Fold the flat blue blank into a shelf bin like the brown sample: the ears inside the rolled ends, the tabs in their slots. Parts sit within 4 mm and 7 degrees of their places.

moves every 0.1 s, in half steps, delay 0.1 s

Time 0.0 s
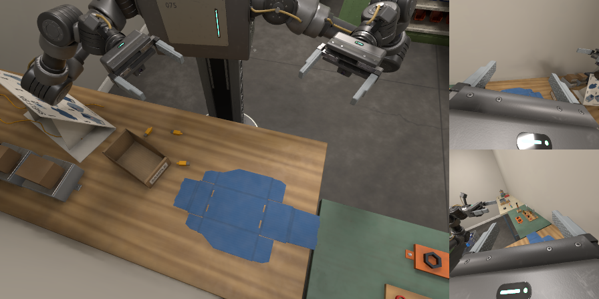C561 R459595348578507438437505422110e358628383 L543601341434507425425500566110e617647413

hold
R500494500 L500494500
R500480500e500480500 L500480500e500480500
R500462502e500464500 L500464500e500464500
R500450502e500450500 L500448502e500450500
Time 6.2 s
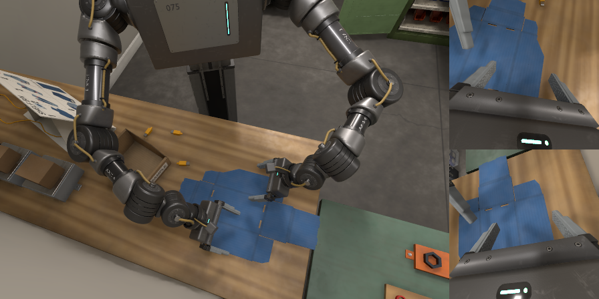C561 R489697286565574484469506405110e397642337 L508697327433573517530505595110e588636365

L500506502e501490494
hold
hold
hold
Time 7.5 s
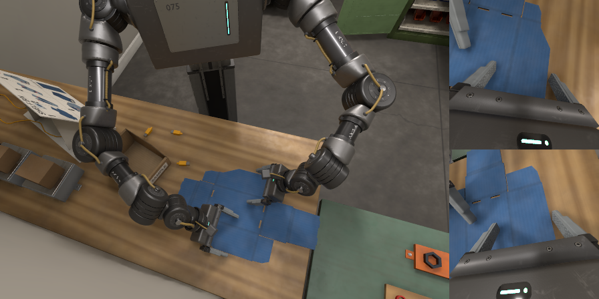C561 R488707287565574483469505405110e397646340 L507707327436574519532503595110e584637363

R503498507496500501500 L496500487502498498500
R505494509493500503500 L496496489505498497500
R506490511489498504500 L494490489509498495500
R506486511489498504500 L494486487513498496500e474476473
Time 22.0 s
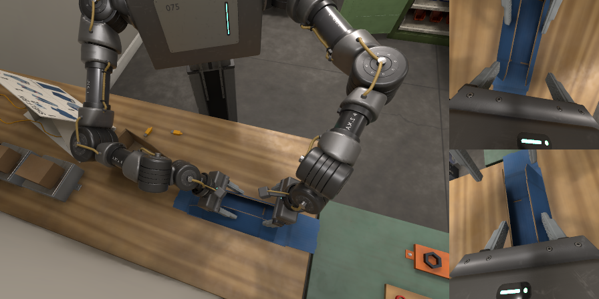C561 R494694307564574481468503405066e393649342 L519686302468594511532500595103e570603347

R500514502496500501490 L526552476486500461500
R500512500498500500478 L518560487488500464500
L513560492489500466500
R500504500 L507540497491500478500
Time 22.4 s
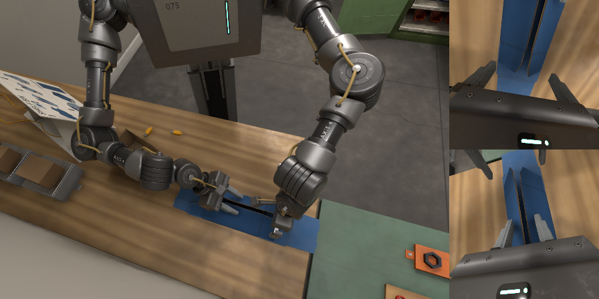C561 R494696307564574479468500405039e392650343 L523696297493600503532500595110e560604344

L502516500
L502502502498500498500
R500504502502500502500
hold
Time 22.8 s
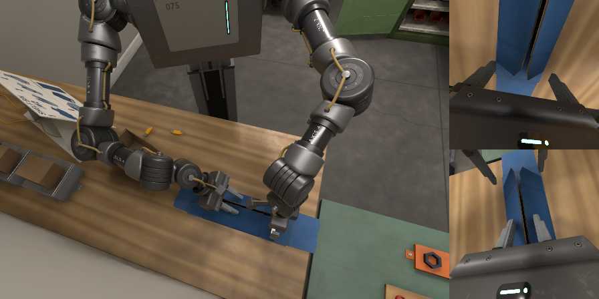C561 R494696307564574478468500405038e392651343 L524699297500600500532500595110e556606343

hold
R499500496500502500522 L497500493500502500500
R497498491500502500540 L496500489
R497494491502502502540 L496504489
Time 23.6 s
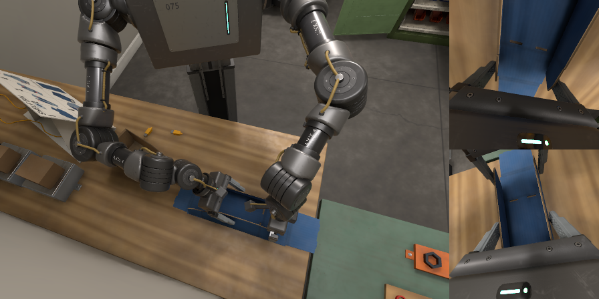C561 R494694306561576479467501405106e393648342 L523701296500600500533500594110e553607343

L500506500
R498500500500500502500 L500516500
R498500500501500504500 L500528500
R500500500501500504500 L500534502
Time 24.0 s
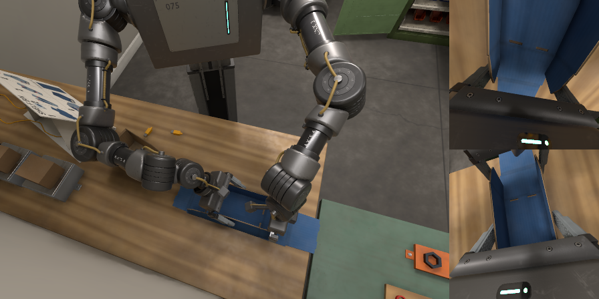C561 R494694306559578480467500405110e395647341 L523703296500600500533500595110e553608343

R500502500503500505500 L500532502
R483502507503500507500 L500528502
R461502514502500511500 L500522502
R434506522506500515500
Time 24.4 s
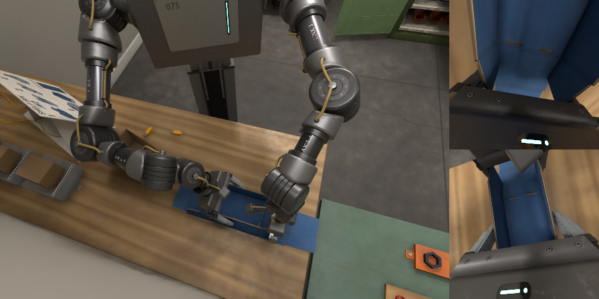C561 R492694307556581481467500405110e396645340 L523708296500600500533500595110e551612343

R417510527509500522500
R408512532512500528500e466460484 L500514500
R408514532513500534500e476436474
R412516528514500539500e491424468
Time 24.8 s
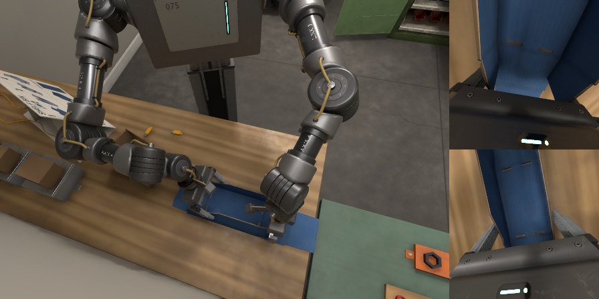C561 R476696313543589485467500406110e389641338 L523708296500600500533500595110e551612343

R419520527516500541500e509424469
R434528522516500541500e529438472
R451534514514500539500e549450476
R470536509515500535500e562462480
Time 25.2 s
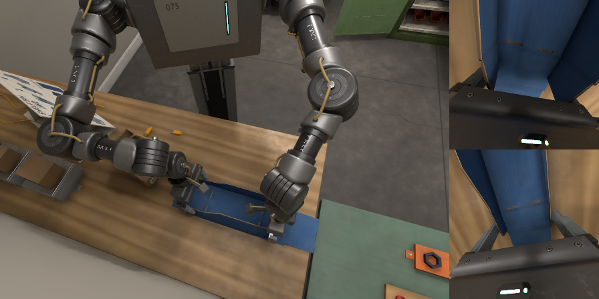C561 R461700318517598494467500406110e389627333 L523708296500600500533500595110e551612343

R485532504511500530500e570468483
R494524501507500519500e548478490
R500518498e523488496
R500512498e506496499
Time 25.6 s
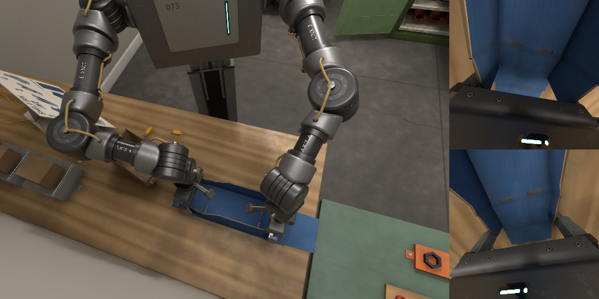C561 R457706319500600500467500406110e401621330 L523708296500600500533500595110e551612343

hold
hold
hold
hold
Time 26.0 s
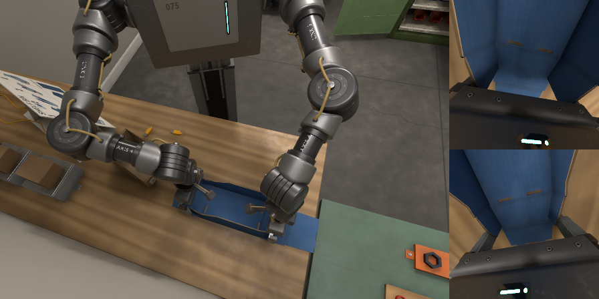C561 R457707319500600500467500406110e401620330 L523708296500600500533500595110e551612343

hold
R501502496502498500490
R501504496500498498490e498490498 L502516500
R503502494497500491490e484482497
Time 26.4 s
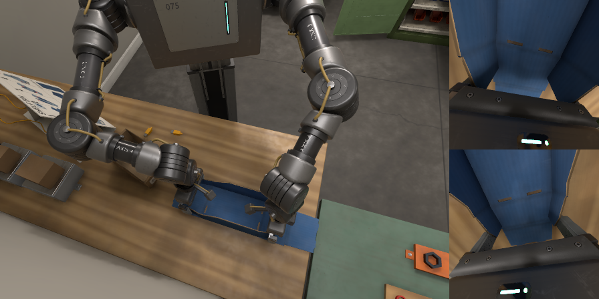C561 R457707319500600500467500405110e402620330 L523708296500600500533500595110e551612343

R509500493495500483490e468482499
R513498492492500474490e440496506
R516496490487500466490e420514515
R522496489486500461490e413526522
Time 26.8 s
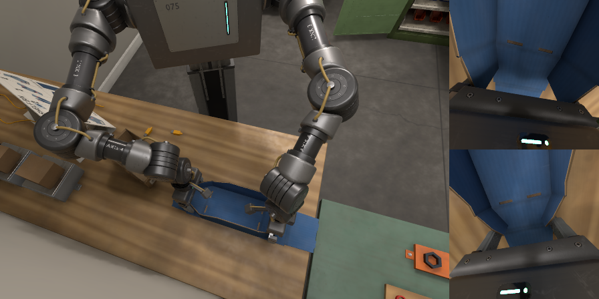C561 R459707319513599496467500405086e396618329 L523708296500600500533500595110e551612343

R526496490486500459490
R532496489486500459490
R534496487486500459490
R537498486488500464500
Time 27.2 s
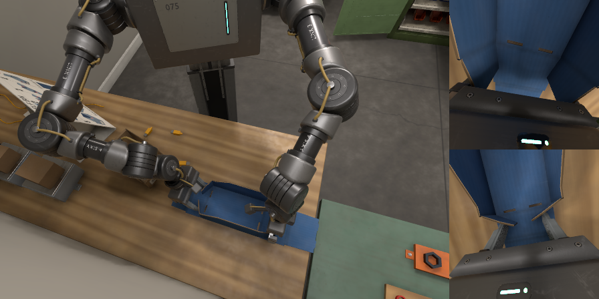C561 R463706317539591486467500405066e380624334 L523708296500600500533500594110e551612343

R533498485491500470500
R533500485493500481500
R535500485
R537500486
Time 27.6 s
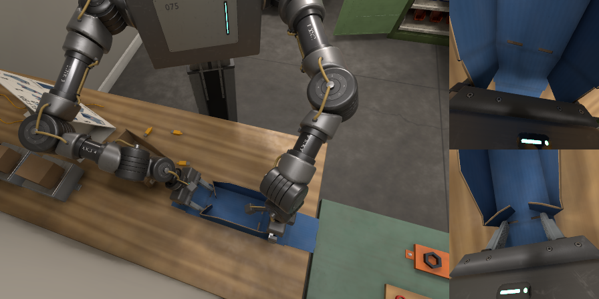C561 R468705315554582481467500405066e372631339 L523708296500600500533500595110e551612343

R533502487500500500513
R520502491
hold
hold
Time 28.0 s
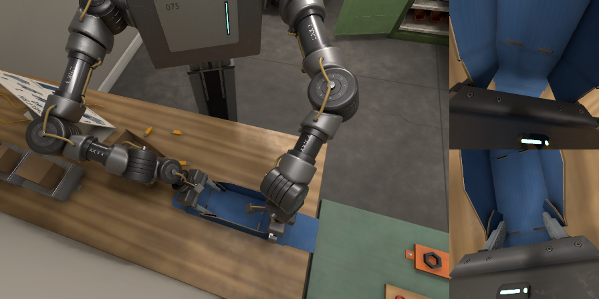C561 R474705313554582481467500405078e377631338 L523708296500600500533500595110e551612343

R498502500502500500490
R489502502502500500490
R474502508500500500490
R455500515500500500490
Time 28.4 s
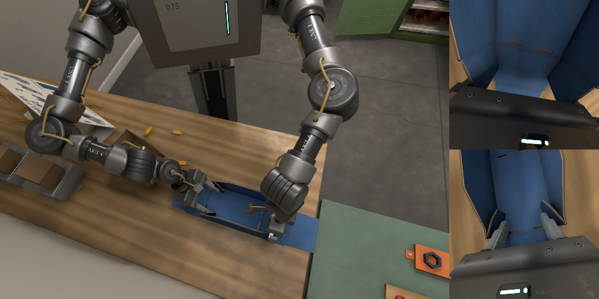C561 R472705314554582482468500405068e376631338 L523708296500600500533500595110e551612343

R438498520502504500460
R427494523506520503460
R427492525510542504460
R427490525515562507471e463482514
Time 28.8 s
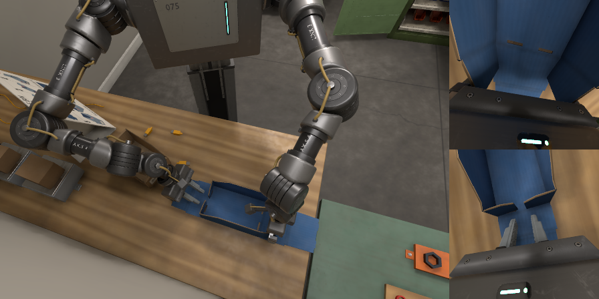C561 R459704318551583478459501409022e366630342 L523708296500600500533500595110e551612343

R429492523519574509500
R434492518520582511500
R441496517522586512500
R451500512522590512500
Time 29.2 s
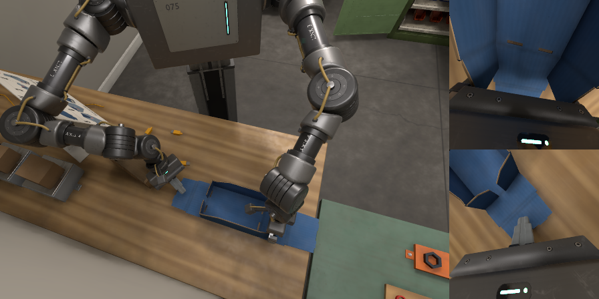C561 R445702323532589467419508441000e361627343 L523708296500600500533500595110e551612343

R460506510522590512500e588444444
R469510505520586511500e599422441
R473510502518578511500e599420453
R482510501516566511500e589434466
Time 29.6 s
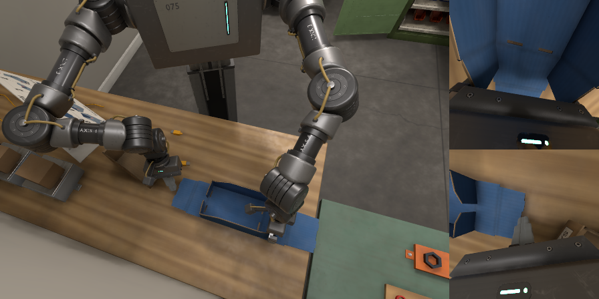C561 R438703326507595469400507498000e376617334 L523708296500600500533500595110e551612343

R490510498513552508500e570458479
R496516497509536506500e544486489
R500522498506520503500
R500522498504508503500
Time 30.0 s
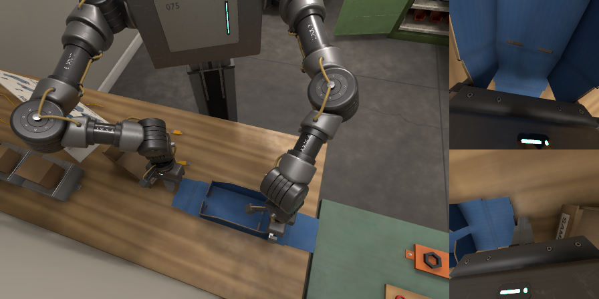C561 R436705326493597476405501530000e389608329 L523708296500600500533500595110e551612343

R500518498
R500512498
R503506496500500500500
hold
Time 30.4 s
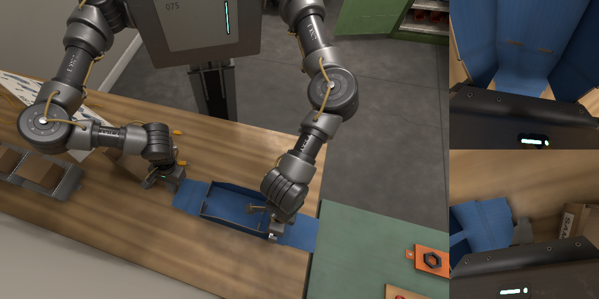C561 R435708326492597477405500532000e391610329 L523708296500600500533500595110e551612343

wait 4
R501502496
hold
R501502496
hold
hold
R511500492
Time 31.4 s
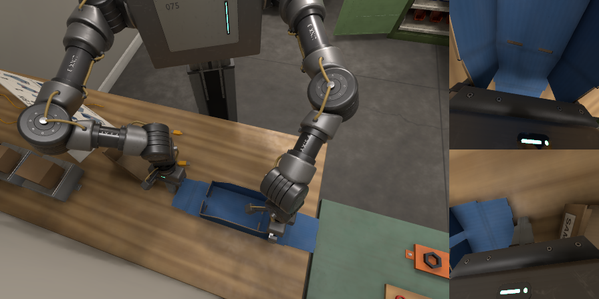C561 R436708326492597477405500532000e391611329 L523708296500600500533500595110e551612343

R522500487
R524500488
R518500491
R513494492e509486495
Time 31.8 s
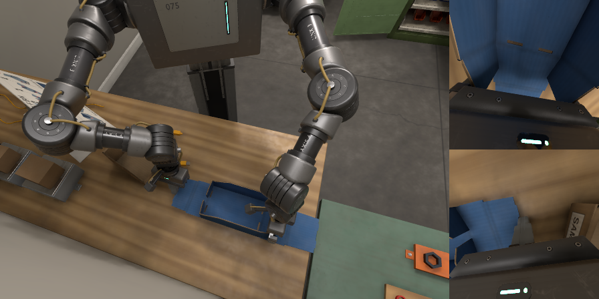C561 R438708324491597477405499532000e393611329 L523708296500600500533500595110e551612343

R513484494e513474496
R515472492e511458494
R517462493e511452494
R520456491
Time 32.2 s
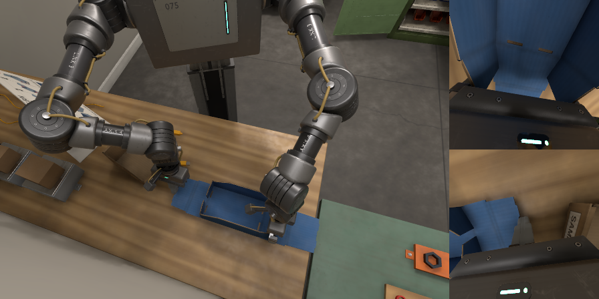C561 R439704324491597478405499533000e395606328 L523708296501600500532500595110e551612343

R524452490
R531450487e525452498
R534454487e533440499
R531466487e528452501
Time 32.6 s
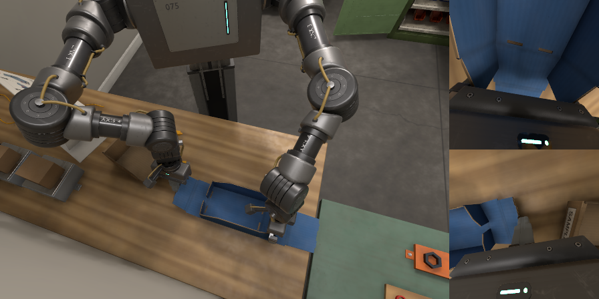C561 R443695322491597477405499532000e399597328 L523708296501600500532500595110e551612343

R520484491
R498512500
R477540506
R466562511
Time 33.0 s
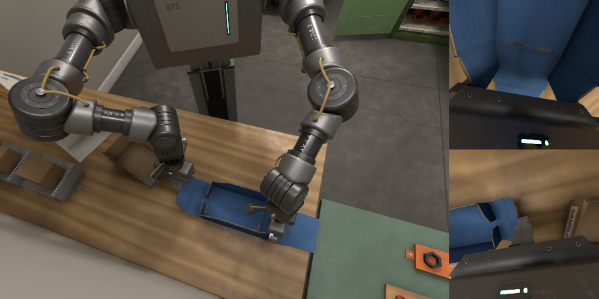C561 R445693322491597477405499533000e402592328 L523708296500600500532500595110e551612343

R470568509500500498500e465562500
R479558507
R485544504
R489530502
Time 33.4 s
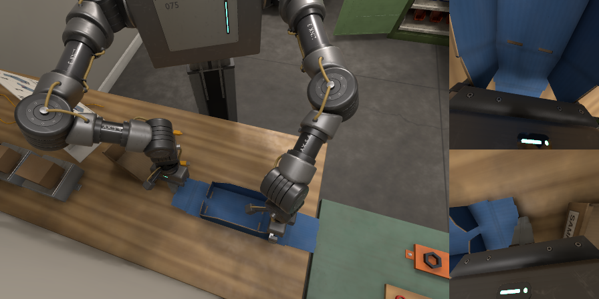C561 R439704324492597477405500533000e396602328 L523708296500600500532500595110e551612343

R491522503
R496512499
R500506498
hold
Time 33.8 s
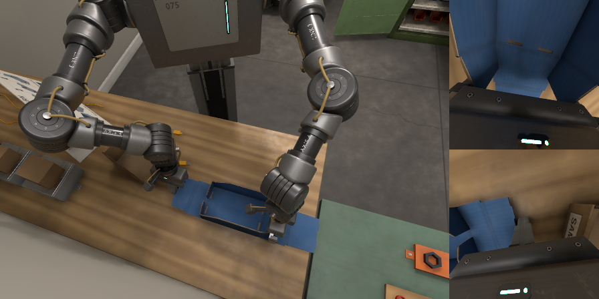C561 R438708324492597477405500533000e395606328 L523708296500600500532500595110e551612343

hold
R509500495
R515496492
R515482492
R511466492
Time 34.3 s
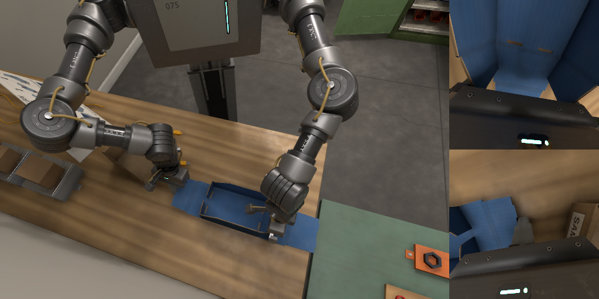C561 R439708324492597477405500533000e396606328 L523708296500600500532500595110e551612343

R513452492497500491500
R518448491493500481500
R522448489490500472500
R529450486489500470500
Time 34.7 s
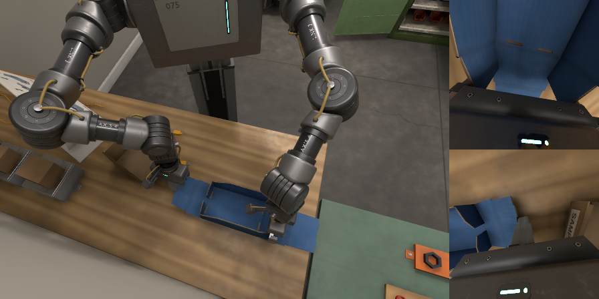C561 R442699323498597475406506533000e393600328 L523708296500600500532500595110e551612343

R537456484489500468500
R541462482489500466516
R542474480489500468500
R542484479489500470534e458520511
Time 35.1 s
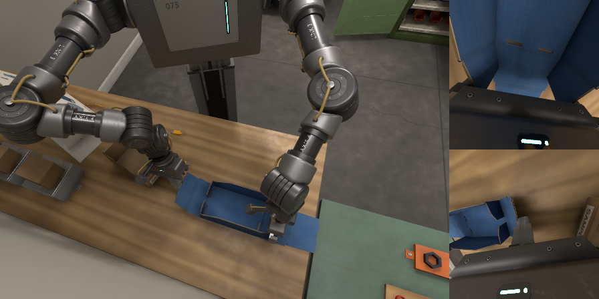C561 R448690321519593468409529531000e381598331 L523708296500600500532500595110e551612343

R540494476490500472500
R540502476492500474532
R538506476493500481500
R536508478494500485511
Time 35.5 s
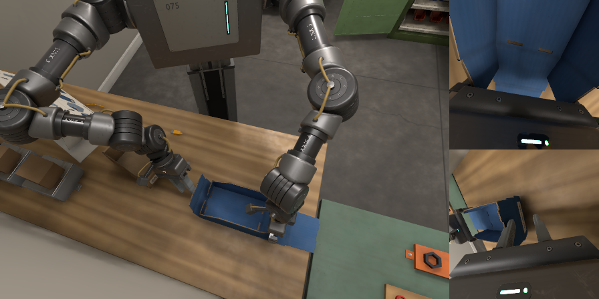C561 R456688317536585462417548529045e374604333 L523708296500600500532500595110e551612343

R536514478
R534520477500500498509
R536524478502500502500
R541522474501502504500
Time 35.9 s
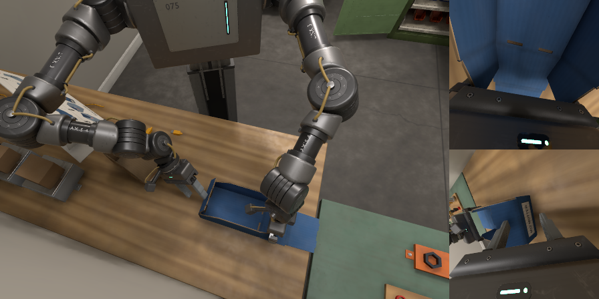C561 R463690314542582461420554527064e375609333 L523708296500600500532500595110e551612343

R540522476503502507500
R536522480504500511500
R527526486507500519500
R520528491510500528497
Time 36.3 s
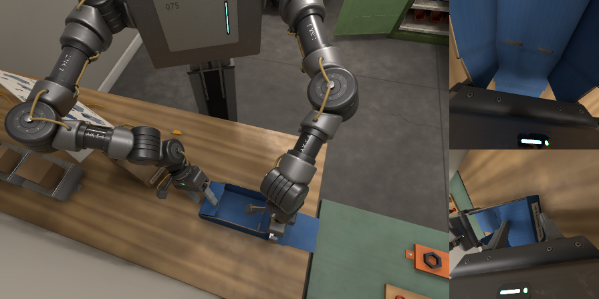C561 R470694310538584462418550528065e385611330 L523708295500600500532500595110e551612343

R509526495513500534500
R500522498514500539487
R489522502512500538500
R485522504513500534493e581484499
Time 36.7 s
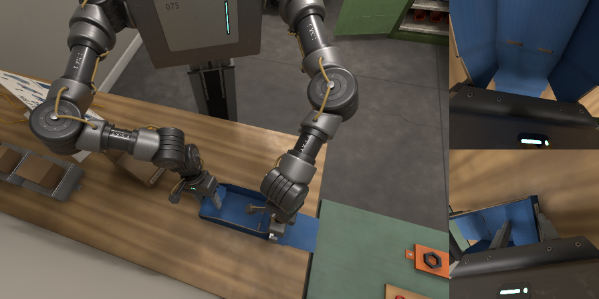C561 R471698309519593468409529531053e403607328 L523708295501600500532500595110e551612343

R481524505511500532500
R481524505511500530486
R483524503508500526500
R486522502507500517481
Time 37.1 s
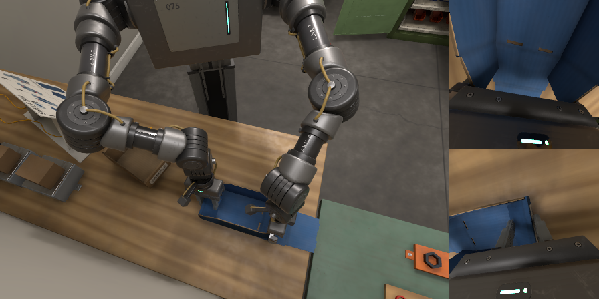C561 R469702310498597475406507532034e417605328 L523708295500600500532500595110e551612343

R492518501
R494512499500500500490
R494510499497500493490
R494506499497500491490
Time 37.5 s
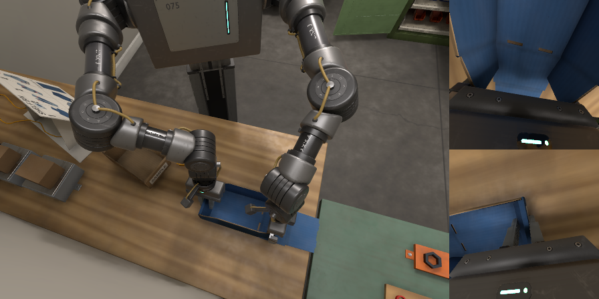C561 R468703310493597477405501532020e421606328 L523708296500600500532500595110e551612343

R498502498497500491492
R501498496497500493500
R503498496501500504500
R505498497504502513500
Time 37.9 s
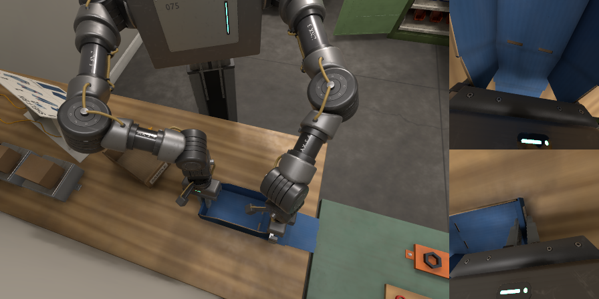C561 R467703311499597475406507532011e415606328 L523708296500600500532500595110e551612343

R505498497504500513500
hold
hold
hold
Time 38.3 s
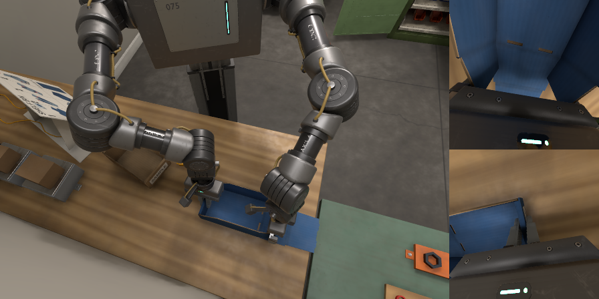C561 R467703311492597477405500532011e420606328 L523708296500600500532500595110e551612343

R503496496499500496500
R505494497497500491496
R505494497496500485500
R503498496495500483500
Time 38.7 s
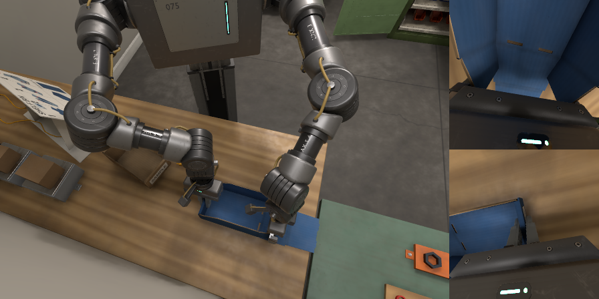C561 R467702311494597477405502532010e419605328 L523708296500600500532500595110e551612343

R503498496493500479500
R503500496493500481500
R503498496497502493500
R503496496503502507500
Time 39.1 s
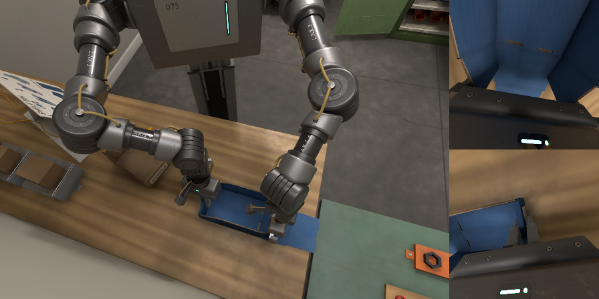C561 R467703311502597474406510532012e413606328 L523708296500600500532500595110e551612343

R503496496506500513500
R505500497506500513500
R505500497503500507500
R505502497500500500504
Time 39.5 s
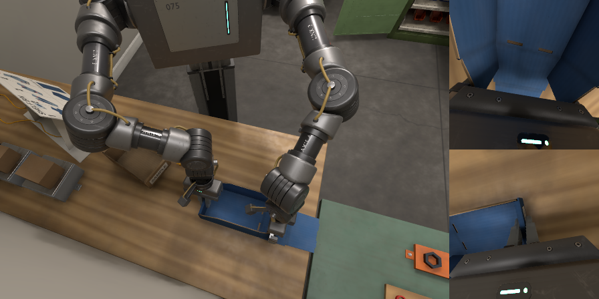C561 R467702311492597477405500532009e420605328 L523708295500600500532500595110e551612343

hold
hold
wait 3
R505510497 L500506500502502502490
R505518497 L498496498502502502490
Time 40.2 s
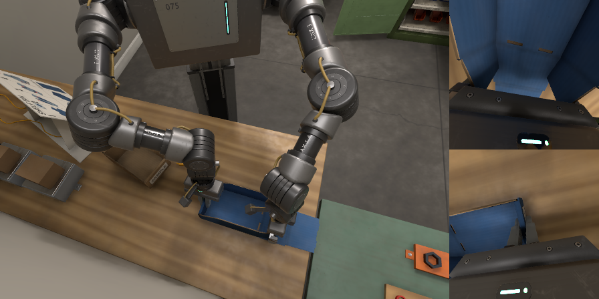C561 R467702311491597478405499532009e421605328 L523708295500600500532500595110e551612343

R505526497 L494494497503502509490
R502526498 L488494500505502517490
R502532498 L483494503510502528490
R502532498 L481496503514500537490
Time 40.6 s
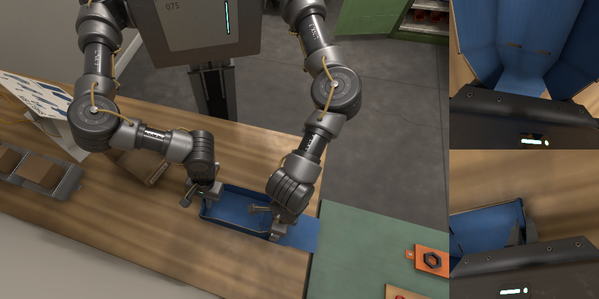C561 R467704310492597477405500532009e420607328 L523707296493600502533500595091e553612343

R502532500 L477498502516500541490
R502528500 L471496503515500543490e517510505
R502520500 L465494506515500543490e513506504
R502512500 L462494508515502543490e508508503
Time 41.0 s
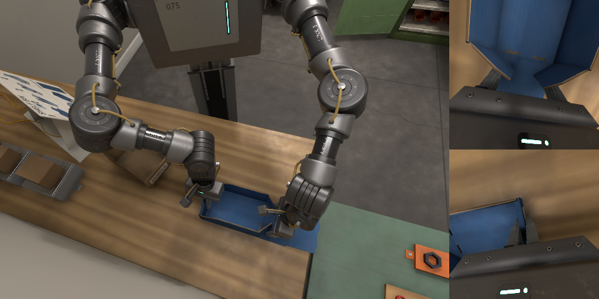C561 R467704310492597476405500532009e420607328 L519706297468594511532500595072e557615344

L460494510515502543500
L462494510514500541500
L462496512512500536500e499530506
L459498514511502532500
